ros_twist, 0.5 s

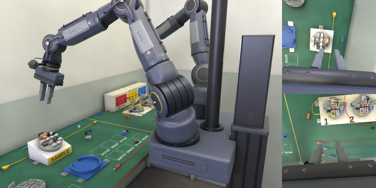R 424 -361 251, 9 0 -100, 0 -100 0, 34. L 570 282 251, 23 15 -96, 97 1 24, 26. Base. Camera -183 847 483, 47 -85 -24, -88 -48 -1

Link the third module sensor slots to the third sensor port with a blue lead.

right_twist: {linear: {x: 0.000, y: 0.001, z: 0.000}, angular: {x: 0.00, y: 0.00, z: 0.00}}
right_gripper: {position: 0.034}
left_twist: {linear: {x: 0.048, y: -0.001, z: -0.048}, angular: {x: 0.00, y: 0.00, z: 0.00}}
left_gripper: {position: 0.026}
cmd_vel: {linear: {x: 0.000, y: 0.000}, angular: {z: 0.000}}
